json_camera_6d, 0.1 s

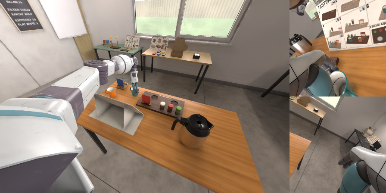R 679 224 -28, 0 75 66, 63 -51 58, 119, tips 21 -14 152, 30 130 154, 6 130 155. L -102 -74 954, 0 75 66, -29 -64 72, 92, tips 21 -1 154, 30 -114 155, 6 -114 155. Base. Head 39 41. Camera 1449, 0 -75 -66
{"right": {"position": [0.679, 0.224, -0.028], "rotation": [-0.773, -0.422, 0.475, 0.635, -0.513, 0.578], "gripper": 0.119, "thumb": [0.021, -0.014, 0.152], "index": [0.030, 0.130, 0.154], "middle": [0.006, 0.130, 0.155]}, "left": {"position": [-0.102, -0.074, 0.954], "rotation": [-0.958, 0.191, -0.212, -0.285, -0.636, 0.717], "gripper": 0.092, "thumb": [0.021, -0.001, 0.154], "index": [0.030, -0.114, 0.155], "middle": [0.006, -0.114, 0.155]}, "base": [0.000, 0.000, 0.000], "head": [0.688, 0.723]}

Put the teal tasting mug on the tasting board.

{"right": {"position": [0.679, 0.224, -0.028], "rotation": [-0.773, -0.422, 0.474, 0.635, -0.513, 0.578], "gripper": 0.119, "thumb": [0.021, -0.014, 0.152], "index": [0.030, 0.130, 0.154], "middle": [0.006, 0.130, 0.155]}, "left": {"position": [-0.102, -0.074, 0.955], "rotation": [-0.958, 0.190, -0.212, -0.285, -0.636, 0.717], "gripper": 0.089, "thumb": [0.021, -0.003, 0.154], "index": [0.030, -0.113, 0.155], "middle": [0.006, -0.111, 0.155]}, "base": [0.000, 0.000, 0.000], "head": [0.688, 0.723]}
